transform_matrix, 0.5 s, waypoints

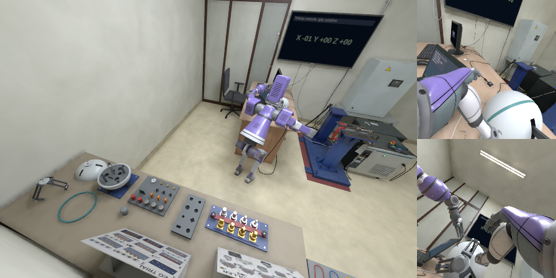R 508 -32 130, 80 54 -26, 21 15 97, 60, tips 15 9 124, 24 84 126, 6 84 125, -10 41 66. L 760 198 184, 18 -68 -71, -97 -25 0, 96, tips 15 37 106, 21 -130 106, 4 -130 108, -13 -131 104. Base. Camera -1442 -514 1000, 58 51 -63, 69 -72 6
right matrix: -0.563 0.212 0.798 0.508 0.826 0.145 0.544 -0.032 0.000 0.966 -0.257 0.130; gripper: 0.060; thumb: 0.015 0.009 0.124; index: 0.024 0.084 0.126; middle: 0.006 0.084 0.125; ring: -0.010 0.041 0.066
left matrix: 0.178 -0.967 0.180 0.760 -0.684 -0.254 -0.684 0.198 0.707 -0.001 -0.707 0.184; gripper: 0.096; thumb: 0.015 0.037 0.106; index: 0.021 -0.130 0.106; middle: 0.004 -0.130 0.108; ring: -0.013 -0.131 0.104
base: 0.000 0.000 0.000

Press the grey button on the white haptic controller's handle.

right matrix: -0.565 0.212 0.798 0.505 0.825 0.144 0.546 -0.035 0.001 0.967 -0.256 0.143; middle: 0.006 0.084 0.126
left matrix: 0.177 -0.968 0.178 0.754 -0.685 -0.252 -0.684 0.220 0.707 -0.001 -0.707 0.252; index: 0.021 -0.130 0.107
